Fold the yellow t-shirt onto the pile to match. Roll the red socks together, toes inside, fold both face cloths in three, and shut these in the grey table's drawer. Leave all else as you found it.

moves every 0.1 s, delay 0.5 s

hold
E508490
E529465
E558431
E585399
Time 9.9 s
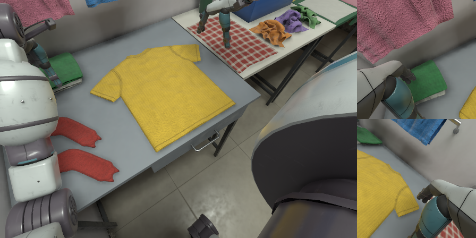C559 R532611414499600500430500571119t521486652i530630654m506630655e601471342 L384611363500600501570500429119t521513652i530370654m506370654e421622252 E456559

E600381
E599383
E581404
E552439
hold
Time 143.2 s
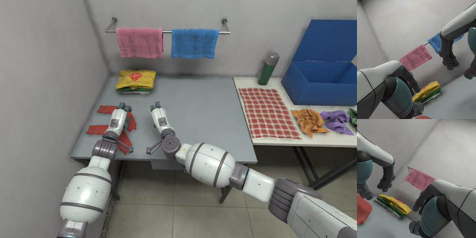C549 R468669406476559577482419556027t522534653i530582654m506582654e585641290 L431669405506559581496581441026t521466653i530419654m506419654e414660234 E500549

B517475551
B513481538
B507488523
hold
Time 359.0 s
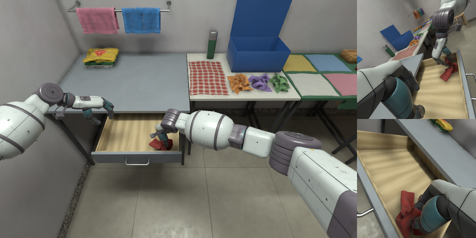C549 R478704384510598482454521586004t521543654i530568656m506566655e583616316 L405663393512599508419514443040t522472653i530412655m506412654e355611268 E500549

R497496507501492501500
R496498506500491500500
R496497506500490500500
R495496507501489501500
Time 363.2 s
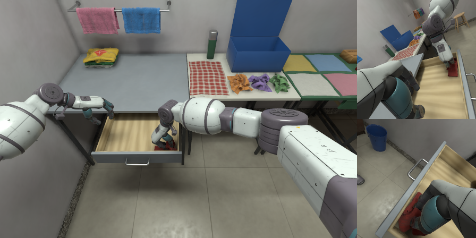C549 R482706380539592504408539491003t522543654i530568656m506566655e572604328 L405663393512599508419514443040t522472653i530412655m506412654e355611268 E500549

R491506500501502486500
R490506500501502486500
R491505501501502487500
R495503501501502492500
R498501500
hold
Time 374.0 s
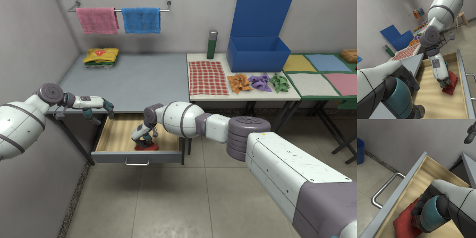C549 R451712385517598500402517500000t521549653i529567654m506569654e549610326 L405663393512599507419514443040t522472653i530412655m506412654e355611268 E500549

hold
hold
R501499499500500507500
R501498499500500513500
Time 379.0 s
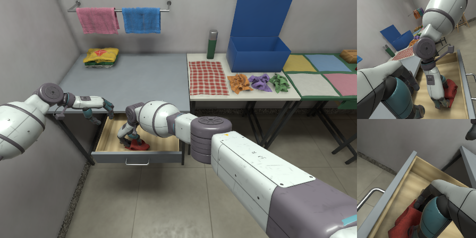C549 R432713389524597497403524510049t521523653i530592655m506593654e520607323 L405663393512599508419514443040t522472653i530412655m506412654e355611268 E500549

R499500499505499503500i500501500m500501500
R498499496509498505500t500499500i500502500
R499500494510497504500
R498500496509497501500m500501500e520505502
R498501498505498499500e506504498
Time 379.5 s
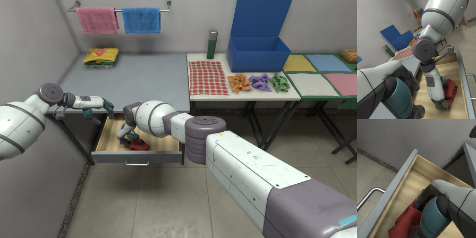C549 R432713389528596497404528510049t521523653i530592655m506593654e517606322 L405663393512599508419514443040t522472653i530412655m506412654e355611268 E500549

R498502499502500497500
R499501501500500497500
R499501500500500497500
hold
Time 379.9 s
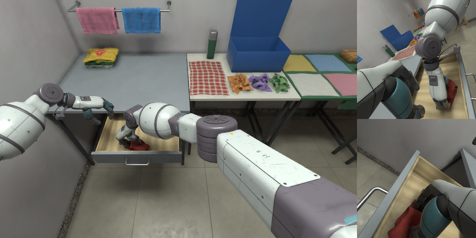C549 R431713388523597507403523510051t521523653i530594655m506594654e527608324 L405663393512599507419514443040t522472653i530412655m506412654e355611267 E500549

hold
hold
hold
hold
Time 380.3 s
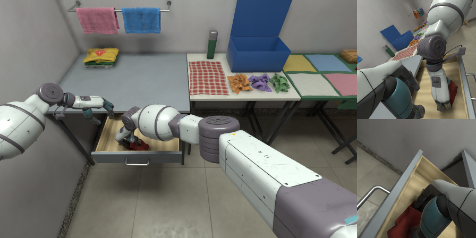C549 R431713388526596512404525510052t521522653i530594655m506594654e527608324 L405663393512599508419514443040t522472653i530412655m506412654e355611268 E500549

hold
R500501500499500499500i500501500
R499501501499500497500
hold
R498502500500500497500
R499502500500500497500
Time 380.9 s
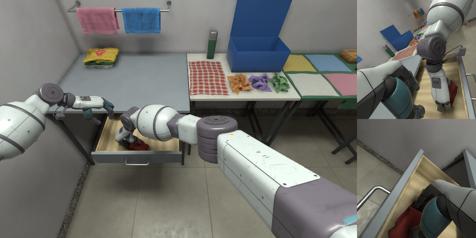C549 R431714388527596512404526510051t521522653i530594655m506594654e526608324 L405663393512599508419514443040t522472653i530412655m506412654e355611268 E500549

R500500500500500500500i500502500
hold
R502501500500500500500
hold
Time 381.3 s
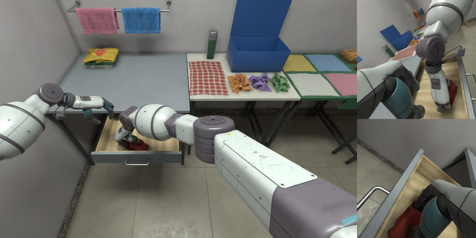C549 R430714388529595511405528509051t521522653i530593654m506594654e523607324 L405663393511599508419514443040t522472653i530412655m506412654e355611268 E500549

Ri500502501
hold
hold
R499502500500500499500t501504500i500498500m500497500
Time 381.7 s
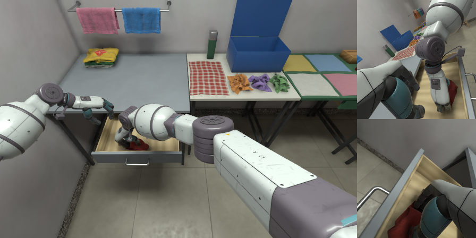C549 R431714388530595511405529510052t521522653i530594654m506594654e524607324 L405663393512599507419514443040t522472653i530412655m506412654e355611268 E500549

R498502501500500498500t501507500i500494500m500493500
R496503501500500497500t500510500i500491500m500490500
R496502501500500496500t500512500i500489500m500489500
R496502500500500495500t500506500i500496500m500494500
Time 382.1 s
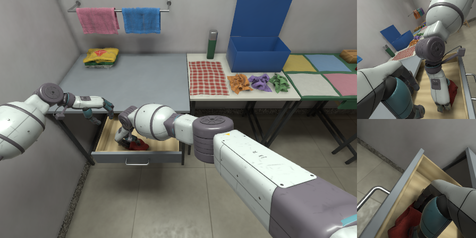C549 R431713388530595511405529509052t521522653i530594655m506594654e523607324 L405663393512599508419514443040t522472653i530412655m506412654e355611268 E500549

R496501500500500495500t500505498i500496499m500498499
R495501501500500495500t501510497i500493498m500497499
R494501501500500494500t501514497i500491498m500495499
R494500501499500493500
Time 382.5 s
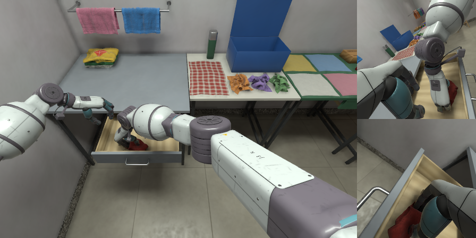C549 R430714388532594511405531509040t522528654i529588655m506588655e520607323 L405663393511599507419514443040t522472653i530412655m506412654e355611268 E500549

R493500501499500493500i500495499m500497499
R495500499500500494500t500505498i500496499m500497499
R497500498500500496500t500505499
Rt500503499i500497500m500498500e492503493
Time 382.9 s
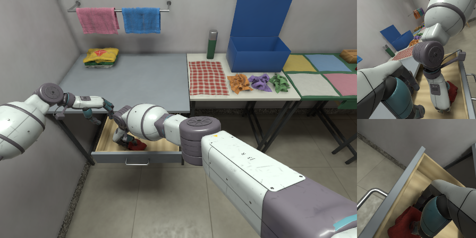C549 R428714388538592510408537509024t522536652i529580654m506582654e512606321 L405663393511599508419514443040t522472653i530412655m506412654e355611268 E500549

R501500500500500499500t500502500
Rt500501500i500498500
Rt500499501i500499500m500500501
Rt500498501i500500501
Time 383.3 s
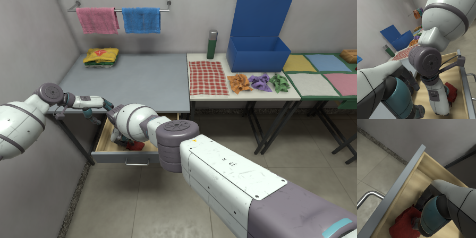C549 R426714388546589509411545509010t522545651i529574653m506577653e498603315 L405663393512599508419514443040t522472653i530412655m506412654e355611268 E500549

Rt500498501
hold
Rm500499500
Rt500499500
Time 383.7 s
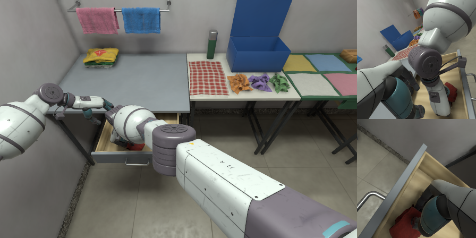C549 R427714388547588509412547509009t522545651i529573653m506576653e495604313 L405663393512599507419514443040t522472653i530412655m506412654e355611267 E500549

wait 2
R502500500500500502500
R506500500501500504500t500499500i501500500
R511500500
R513500499500500502500
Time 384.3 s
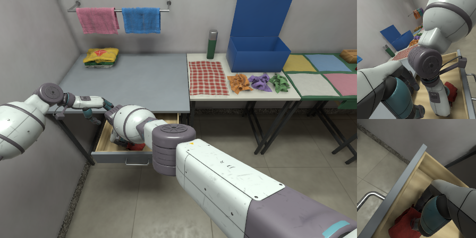C549 R427714388548587509412547509012t522542653i529574654m506575654e495604313 L405663393512599508419514443040t522472653i530412655m506412654e355611268 E500549

R514500499
R517502499
R520502500
R524501501e531502510
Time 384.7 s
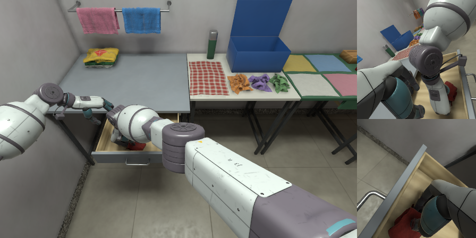C549 R428714388545589510411544509013t522541653i530574654m506575654e502606316 L405663393512599508419514443040t522472653i530412655m506412654e356611268 E500549

R527501501e534501510
R528502500e534502508
R529503499e534503506
R530502500
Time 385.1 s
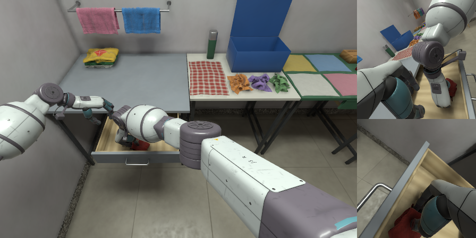C549 R434714388544589510410543509014t521540653i530574654m506575654e513608320 L405663393512599508419514443040t522472653i530412655m506412654e355611268 E500549

R532501501
R532502500
R531502500
R530502500
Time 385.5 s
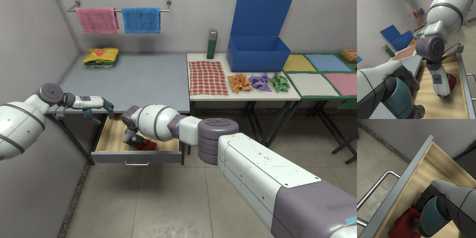C549 R444714388544589511410543509014t521540653i530574654m506575654e526609323 L405663393512599508419514443040t522472653i530412655m506412654e355611267 E500549

R529503500
R527503501
R524503501e521498501
R522503501
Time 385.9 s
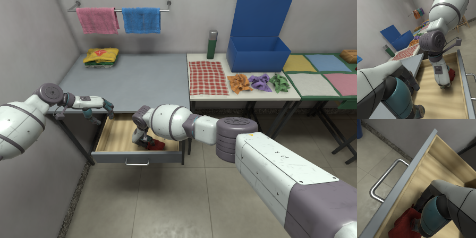C549 R457715388544589511410543509014t521540653i530574654m506575654e541610325 L405663393512599508419514443040t522472653i530412655m506412654e355611268 E500549

R518503500
R515503500
R511503500
R508503501
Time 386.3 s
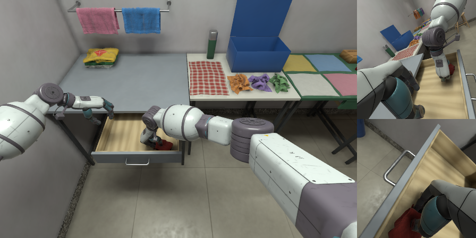C549 R467715388544589511410543509013t521540653i530572654m506575654e552611325 L405663393512599508419514443040t522472653i530412655m506412654e355611268 E500549

R505503501
hold
hold
hold
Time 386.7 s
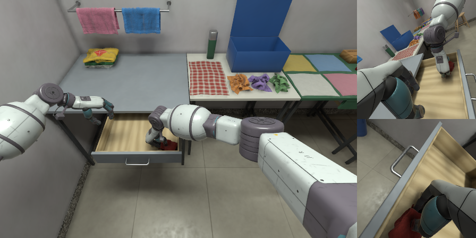C549 R474715388544589510410543509013t521540653i530572654m506575654e559610326 L405663393512599508419514443040t522472653i530412655m506412654e355611268 E500549

R498500500500500506500i500503501
R497497500500500512500t500496501i500508501m500505501
R498497501501500514500t500490501i500513501m500511501
R498497502501500511500t500488500i500515500m500513500
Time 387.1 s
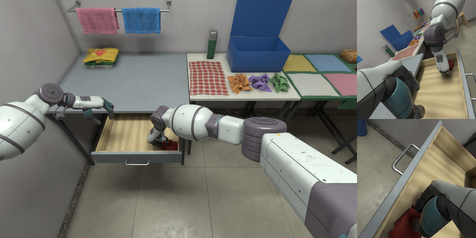C549 R476715389544589510410543509013t521540653i530572654m506575654e561610325 L405663393512599508419514443040t522472653i530412655m506412654e355611268 E500549

R497499501501500509500t500489500i500512500
R496500500501500508500t500492500i499509500
R497500500501500507500t500494500i500503500m500502500
R498499501501500507500
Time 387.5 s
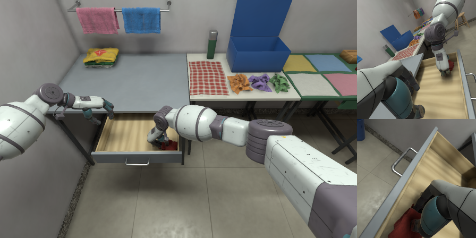C549 R475714388535593510406534509019t521538653i530576654m506578655e565611324 L405663393512599507419514443040t522472653i530412655m506412654e355611267 E500549

R499499500501500507500
R499500500501500506500t501500500i500499500
R499498500500500504500
R499497500t501502500
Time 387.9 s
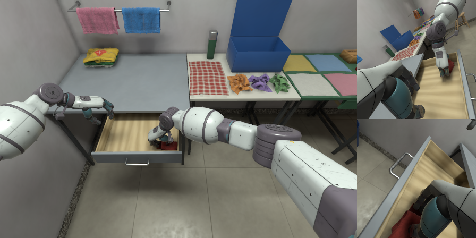C549 R473714389522597512403521510044t521525653i530590654m506589654e571614321 L405663393512599508419514443040t522472653i530412655m506412654e355611267 E500549

R499495500
R500493500t500503500e503494503
R500489500t500503500
R500486500
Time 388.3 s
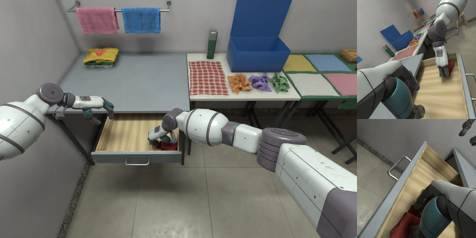C549 R472713389515598513401514510046t521523653i530590654m506589654e574616319 L405663393512599508419514443040t522472653i530412655m506412654e355611268 E500549

R500483499
R500480500
R500474501
R500472500
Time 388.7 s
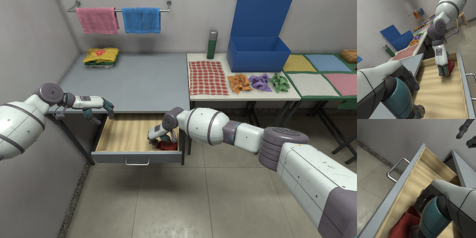C549 R472711389514598512401513510044t522525653i530589654m506589654e575615320 L405663393512599508419514443040t522472653i530412655m506412654e355611268 E500549

R500472500
R499474500
R500477500e507488506
R500481501
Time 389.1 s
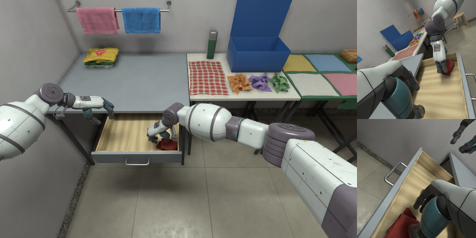C549 R472703389514598512401513510042t522527653i530589654m506589654e578612321 L405663393512599508419514443040t522472653i530412655m506412654e355611268 E500549

R500489500
hold
hold
hold
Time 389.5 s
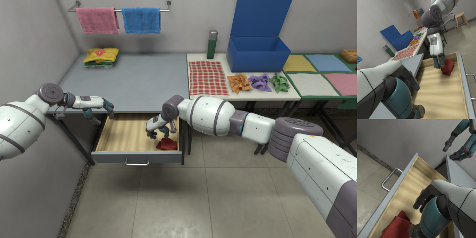C549 R472692389514598513401513510042t522527653i530589654m506589654e581608323 L405663393512599508419514443040t522472653i530412655m506412654e355611268 E500549

R497497506502501503500t500496500i500504500m500504500 L503500507502498499500t500503500i500497500m500497500
R493495512503503505500t500492500i500507500m500508500 L506501515504496499500t500507500i500493500m500493500
R491493516504504507500t500489500i500510500m500510500 L509501520505494498500t500510500i500490500m500490500
R489492516504504508500t500488500i500511500m500511500 L510500522506493498500t500511500i500489500m500489500
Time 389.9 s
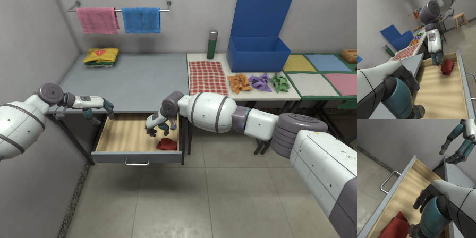C549 R472688389514598512401513510042t522527653i530589654m506589654e583605324 L405663393512599508419514443040t522472653i530412655m506412654e355611268 E500549

R490490517505505509500t500488500i500511500m500511500 L510499523507491498500t500512500i500489500m500489500
R489488519506506509500t500488500i500511500m500511500 L511499524507490498500t500512500i500489500m500489500
R490487520507506509500t500492500 L511498525508490498500t500510500i500491500m500491500
R489485522507506510500 L512497527509489498500m500494500
R490484523507507510500 L513496528509489497500
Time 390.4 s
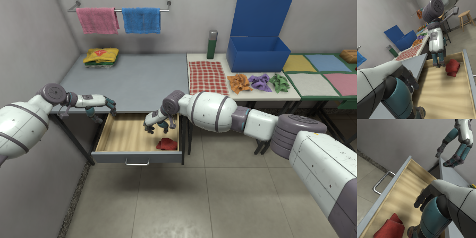C549 R469686393509598515401507513055t522520653i530596654m506596654e582606324 L407663398513598512422517440052t522478653i530405655m506405654e357613269 E500549

R490483524508508511500 L513495529510488497500
R491481525509508511500e499507495 L514493530510488498500
R493479526509508511500 L515492530511487498500
R494476527510509512500 L515489530512487498500
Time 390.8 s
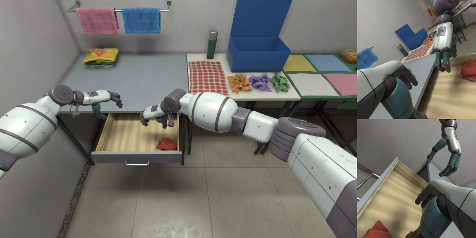C549 R464682401498598522402494521082t522507653i530609654m506609654e582608322 L411663408514597522431525432080t521492653i530392655m506392655e362617271 E500549

R495476527510509512500 L516490530512487498500
R496475526511509512500 L516488530512488498500
R497471528512509512500 L517485531513488498500
R499472527512509512500 L516484530514488498500
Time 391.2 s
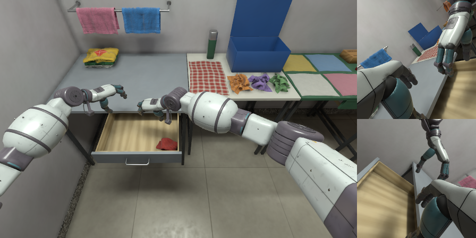C549 R460675411487594532407477529085t522505653i530610654m506610654e582611321 L416661420513593536444536426085t521495653i530390655m506389654e368622273 E500549

R502471528512509512500 L517484528514489498500
R505468527512508512500 L517481527514490498500
R507468526513508512500 L518479526515490498500
R509467526513508511500 L518479525515491498500
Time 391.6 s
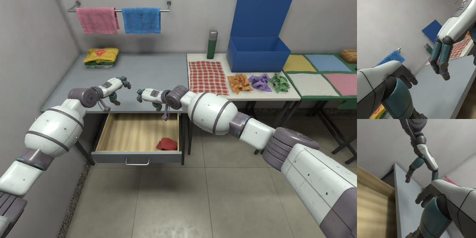C549 R457664422477586546416459536085t522505653i530610654m506610654e579616317 L422656433508586551458549424085t521495653i530390655m506389654e379630277 E500549

R511468524513509511500 L518478523515492499500
R514466524514508511500 L517474522515493499500
R515467522514508511500 L518474519515494498500
R518467521514507511500 L518474517516496498500
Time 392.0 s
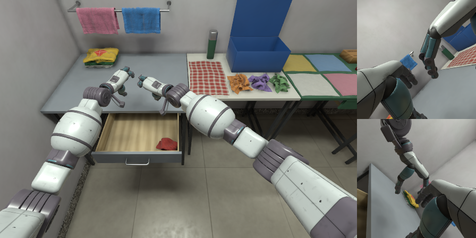C549 R458651434470574561429440538085t522505653i530610654m506610654e574625312 L428649446503575566471564429085t521495653i530390655m506389654e398640281 E500549

R519467518513507511500 L518472515516497498500
R522468517513507511500 L516472513515498498500
R522468515513506511500 L517472510515499497500
R525470514512505510500 L516471508515500497500
